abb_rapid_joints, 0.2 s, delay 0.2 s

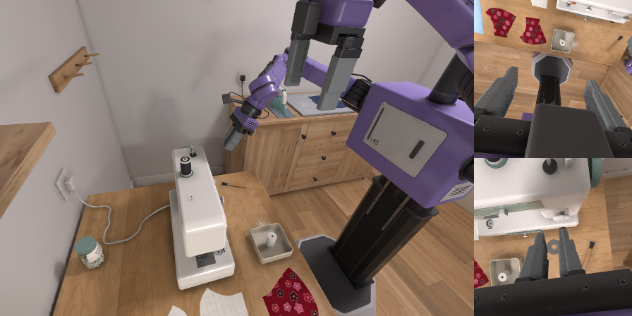R joints 114 52 69 107 58 78 33, 589 -210 308, 49 3 -87, 5 -100 0, 19. L joints 138 -10 31 22 51 -155 89, 547 74 597, 0 0 -100, 0 -100 0, 94. Torso joints 747. Camera 773 369 711, -28 -75 -60, -95 30 7
T_ROB_R: MoveAbsJ [114.2,52.2,69.1,107.1,57.6,77.7,32.8], vmax, fine, tool0;
T_ROB_R: g_MoveTo 18.7;
T_ROB_L: MoveAbsJ [137.9,-10.1,31.1,22.3,51.1,-155.3,89.4], vmax, fine, tool0;
T_ROB_L: g_MoveTo 94.0;
Set_torso [747.1];

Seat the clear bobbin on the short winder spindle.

T_ROB_R: MoveAbsJ [111.3,38.8,71.8,80.2,66.7,76.2,18.6], vmax, fine, tool0;
T_ROB_R: g_MoveTo 9.3;
T_ROB_L: MoveAbsJ [137.9,-10.1,31.1,22.3,51.2,-155.4,89.5], vmax, fine, tool0;
